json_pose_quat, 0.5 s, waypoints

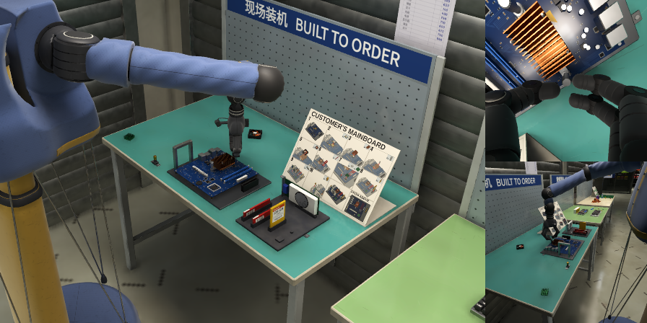R 695 -301 57, 0 1 -100, 70 71 1, 14, tips 0 -20 159, 15 18 161, -15 15 159. Base. Camera -777 -1670 1309, 62 56 -54, 67 -74 1
{"arm": {"position": [0.695, -0.301, 0.057], "rotation": [0.001, -0.380, -0.925, -0.006], "gripper": 0.014, "thumb": [0.000, -0.020, 0.159], "index": [0.015, 0.018, 0.161], "middle": [-0.015, 0.015, 0.159]}, "base": [0.000, 0.000, 0.000]}

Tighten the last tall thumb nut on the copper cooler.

{"arm": {"position": [0.696, -0.295, 0.057], "rotation": [-0.001, 0.099, -0.995, -0.008], "gripper": 0.015, "thumb": [0.000, -0.019, 0.159], "middle": [-0.015, 0.016, 0.160]}, "base": [-0.001, 0.000, 0.000]}
